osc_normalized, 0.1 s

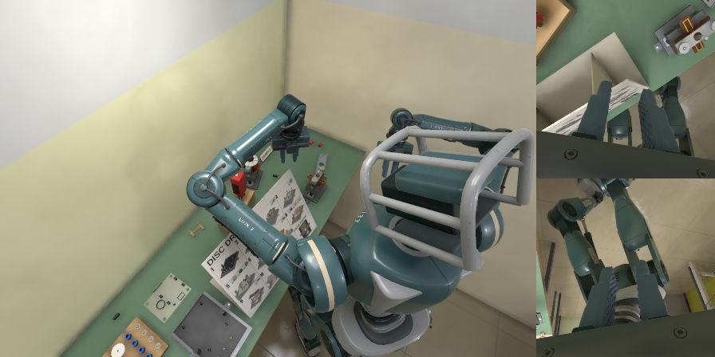R 321 -235 195, -47 18 -87, -36 -93 0, 20. L 415 136 321, 5 -4 -100, -19 -98 3, 28. Base. Camera -100 368 958, 57 -18 -80, -31 -95 -1

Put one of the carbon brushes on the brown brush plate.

[0.000, 0.000, 0.000, 0.000, 0.000, 0.000, 0.64, -0.053, 0.159, -0.038, -0.008, -0.007, 0.138, 0.49, 0.000, 0.000, 0.000]
